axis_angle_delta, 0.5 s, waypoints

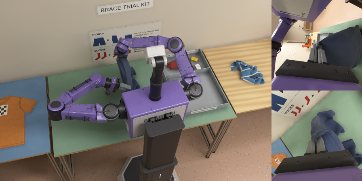R 581 56 309, 35 6 -94, -43 -88 -21, 8. L 288 79 334, -33 -89 -31, 11 29 -95, 7. Base. Camera -767 381 1770, 57 -19 -80, -30 -95 1

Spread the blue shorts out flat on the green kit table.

right position: 0.1 -0.4 0.1; rotation: -0.36 -0.87 0.35 0.3; gripper: 0.9
left position: 0.0 -0.2 0.0; rotation: -0.25 0.22 -0.94 0.3; gripper: 0.4
base: 0.0 0.0 0.4
